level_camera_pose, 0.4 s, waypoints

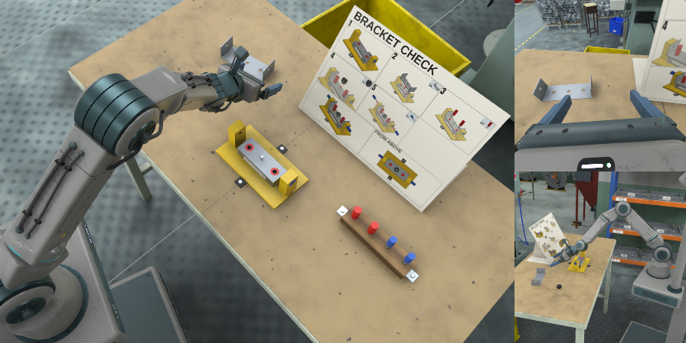R 20 923 765, 51 55 66, 80 -4 -59, 110. Base. Camera 1013, 1 88 47, 100 -2 0
R505731441551555566580496441110 B500500500

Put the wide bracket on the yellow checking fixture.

R501732447549553570582500442110
